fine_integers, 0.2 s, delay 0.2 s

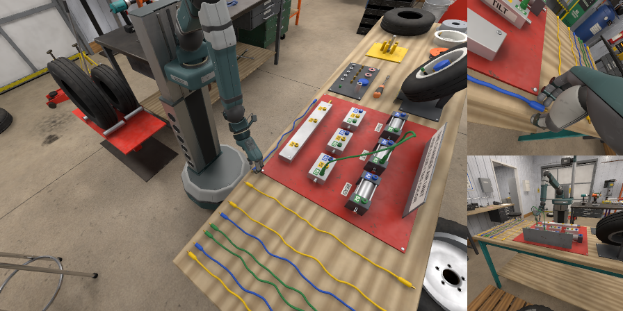R 511 -176 871, -1 -3 -100, 94 -35 0, 24, tips 15 27 125, 24 67 125, 7 67 126. Base. Camera 811 -578 1570, -45 44 -78, 77 63 -8
51061,-17562,87129,25646,17836,-433,2444,1513,2713,12458,2374,6663,12499,674,6651,12551,0,0,0

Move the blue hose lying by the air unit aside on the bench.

51137,-17600,86440,25657,17848,-442,2427,1526,2750,12383,2373,6682,12504,576,6651,12551,-3,0,5
